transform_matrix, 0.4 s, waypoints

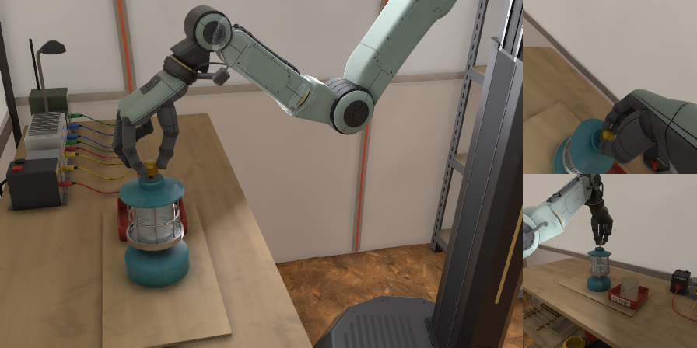R 649 300 251, 0 0 -100, 89 46 0, 19, tips 19 37 149, 31 74 150, 8 76 150, -14 52 68. Base. Camera 406 1183 698, 4 -89 -46, -100 -6 2
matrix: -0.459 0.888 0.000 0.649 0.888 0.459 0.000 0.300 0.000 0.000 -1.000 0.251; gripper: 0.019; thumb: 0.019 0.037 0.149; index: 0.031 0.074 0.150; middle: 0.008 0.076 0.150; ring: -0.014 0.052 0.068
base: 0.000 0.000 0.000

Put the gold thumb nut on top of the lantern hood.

matrix: -0.459 0.888 -0.002 0.649 0.888 0.459 0.000 0.300 0.000 -0.002 -1.000 0.247; gripper: 0.005; thumb: 0.020 0.046 0.146; index: 0.030 0.069 0.148; middle: 0.008 0.072 0.149; ring: -0.013 0.051 0.067
base: 0.001 0.000 0.000
